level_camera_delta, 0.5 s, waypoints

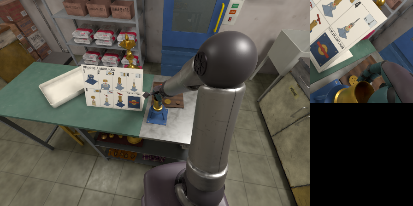R 19 635 517, 1 100 0, -29 0 96, 55, tips 15 12 125, 23 82 125, 6 82 125, -10 40 66, -22 39 59. Base. Head -6 52. Camera 810, 0 79 62, 100 0 0

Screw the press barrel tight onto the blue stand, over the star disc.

R500499501500444501500t500500500i500500500r500500500l500500500 B500500500
